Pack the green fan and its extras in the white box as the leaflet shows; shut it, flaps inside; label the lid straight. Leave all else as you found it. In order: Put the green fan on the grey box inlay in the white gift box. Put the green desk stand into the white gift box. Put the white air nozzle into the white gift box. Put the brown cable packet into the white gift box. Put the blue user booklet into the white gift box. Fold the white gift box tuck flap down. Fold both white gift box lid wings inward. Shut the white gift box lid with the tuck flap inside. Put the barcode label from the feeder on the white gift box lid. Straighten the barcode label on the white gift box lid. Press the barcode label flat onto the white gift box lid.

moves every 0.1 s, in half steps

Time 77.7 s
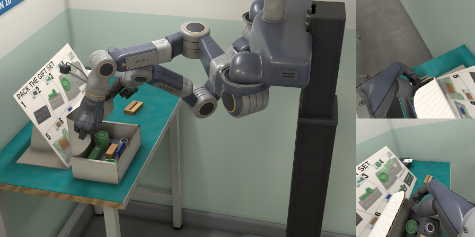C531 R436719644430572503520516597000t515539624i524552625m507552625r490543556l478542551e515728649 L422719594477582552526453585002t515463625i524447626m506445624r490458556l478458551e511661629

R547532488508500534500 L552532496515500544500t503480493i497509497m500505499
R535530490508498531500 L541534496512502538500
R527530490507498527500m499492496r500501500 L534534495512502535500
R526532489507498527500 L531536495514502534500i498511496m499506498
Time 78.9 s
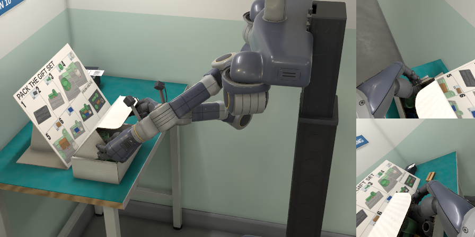C531 R449732641406534506510510599000t515538624i524552625m507552625r490543556l478542551e545745658 L435732590439548563553466578001t516462625i525447626m506444625r490458556l478458551e535690634

L501498499500500500500
hold
hold
hold
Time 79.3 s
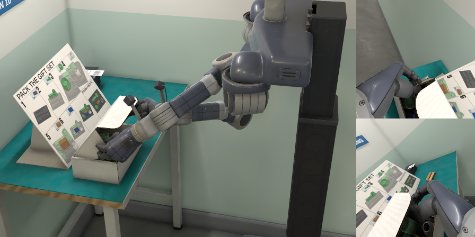C531 R449732641406534506510510599000t515538624i524552625m507552625r490543556l478542551e545745658 L435731590438549562553467578001t516462625i525447626m506444625r490458556l478458551e535689634

L501500499500500500500
hold
hold
hold
R499500496
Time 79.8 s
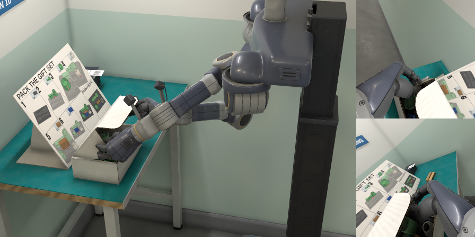C531 R449732641406534506510510599000t515538624i524552625m507552625r490543556l478542551e545745658 L435731590438549561552468579001t516462625i525447626m506444625r490458556l478458551e536689634

L503500503503504500500t501490497i498505498m500503499
L506502506506508497500t500499500i500501500m500501500
L506504506506508497500t500502500i500499500m500498500
Lt500502500i500498500m500497500
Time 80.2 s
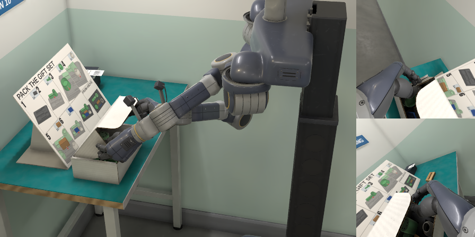C531 R449732641406534506510510599000t515538624i524552625m507552625r490543556l478542551e545745658 L435732591440548564554465577006t516464625i525445627m506443625r490458556l478458551e535690634

Lt500503499i500495500m500496500
Lt499507499i499491499m500492500r500501502l500501501
Lt499514499i499482498m500485500r500503503l501502505
Lt499520500i499477497m500477500r500502506l500501504
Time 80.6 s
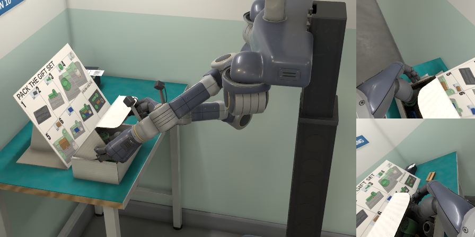C531 R449732641406534506510510599000t515538624i524552625m507552625r490543556l478542551e544745658 L435732591441548565555465576028t515474624i524431625m506430625r490460559l479460554e534690634

Lt500520500i499478499m500477500r500501504l501502504
Li499488500m500489500r500500503l500501504
Li500496501r500500502l501501504
Lt500502500i500501501m500502500r500500502
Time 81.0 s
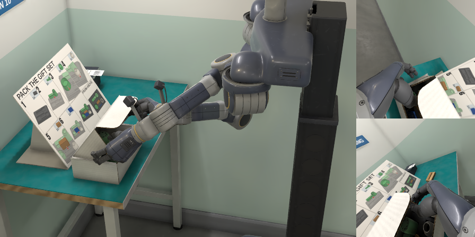C531 R449732641406534506510510599000t515538624i524552625m507552625r490543556l478542551e544745658 L435732591441548565555465576061t515491624i524415625m506415625r490460563l479461559e534690634

Lr500500502
Li500501500r500500502
Lr500500502l500500501
L503498497
L509494492
L514488483
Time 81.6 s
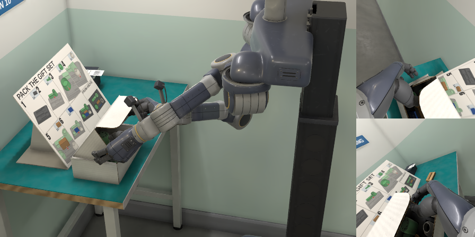C531 R449732641406534506510510599000t515538624i524552625m507552625r490543556l478542551e544745658 L437731590441548565555465576060t515491624i524416625m506416625r490460566l479461560e534690634

L520482478
L524480473
L526480472
L527476470500502500500
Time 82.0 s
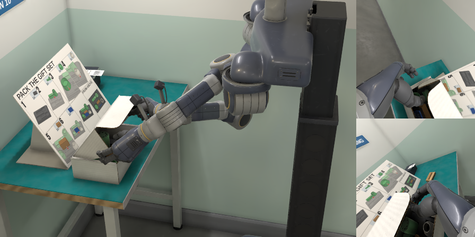C531 R449732641406534506510510599000t516538624i524552625m507552625r490543556l478542551e544745658 L442727584441548565555465576060t515491624i524416625m506416625r490460566l479461560e533690634

L533460473493510499500
L541438479482522496500
L537426497472534491500
L520426528463542491500
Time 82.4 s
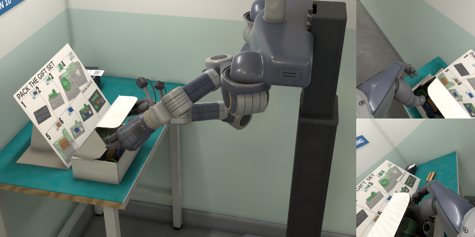C531 R449732641406534506510510599000t516538624i524552625m507552625r490543556l478542551e544745658 L450714582455561565567474570060t515491624i524416625m506416625r490460566l479461560e528690633

L504434552458548491500
L492442569456548493500
L484454581456548495500e514498503
L477466590456550498500e517502503
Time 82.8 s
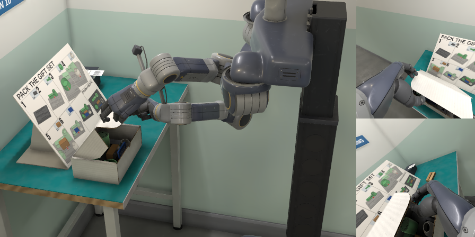C531 R449732641406534506510510599000t516538624i524552625m507552625r490543556l478542551e544745658 L448703598481583552588491547060t515491624i524416625m506416625r490460566l479461560e530689634

L470480600458550497500e508508500
L464500609460550497500e503512497
L470514612462550496500e500512497
L481522609465550496500e497510497
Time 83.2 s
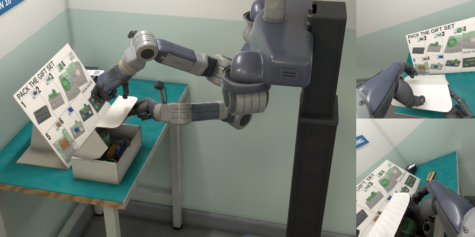C531 R449732641406534506510510599000t516538624i524552625m507552625r490543556l478542551e544745658 L442704621500596527599497512060t515491624i524416625m506416625r490460566l479461560e531691633

L502520585466550494500
L527512544468548496500
L532512513475540497500
L520520503482528498500
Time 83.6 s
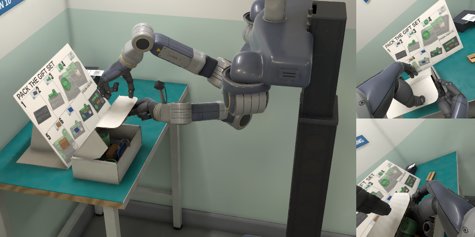C531 R449732641406534506510510599000t516538624i524552625m507552625r490543556l478542551e544745658 L446707630508600504598493482060t515491624i524416625m506416625r490460566l479461560e532693633

L507518499489516500500
L501510499494508500500
hold
hold
L501498496
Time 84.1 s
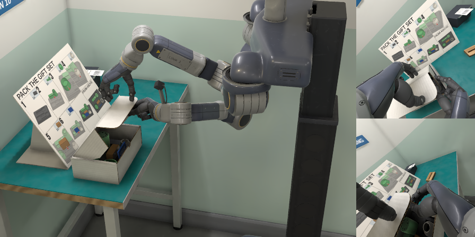C531 R449732641406534506510510599000t516538624i524552625m507552625r490543556l478542551e544745658 L447710630508600497596491475060t515491624i524416625m506416625r490460566l479461560e532695632

Rt501509497i499497499m499496498 L501504496501498499500
Rt499500500i500499500m500499500 L501518496500500494500
R503500497t500498500i500502500m500502500 L503524497500500500500
R504500496t500497500i500503500m500503500 L506518497503500509500
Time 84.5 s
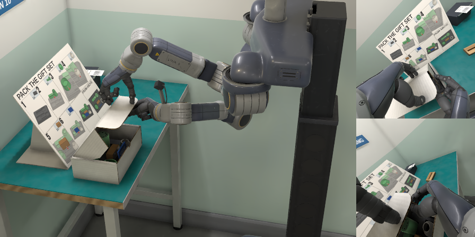C531 R449732641406535506510510599001t515537625i524553626m507553626r490543556l478542551e544745658 L447713629510599497596490475060t515491624i524416625m506416625r490460566l479461560e532697632

R511496497t500497500i500504500m500504500 L509508497503500511500e524514496
R525490497t500493500i500509500m500510500r500499502l500499501 Le513504499
R534486497i500510499m500511499r500500504l501497503
R538486496i499508500m499508499r500499504l500499504
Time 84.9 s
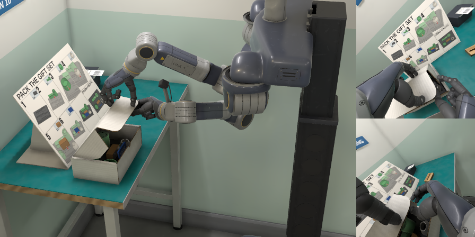C531 R453730641406535505509510599017t515531624i524562625m507563625r490543558l478541552e547746659 L447714629505600499597495475060t515491624i524415625m506415625r490460566l479461560e535699631

R531486512499492499500i499503500m499502500r500497504l501499506
R515488535494478494500r500497504l501499505
R505490537494480497500i500499500m500498500r500499504 Lt499500500
R504494516497490500500r500501503l500500502
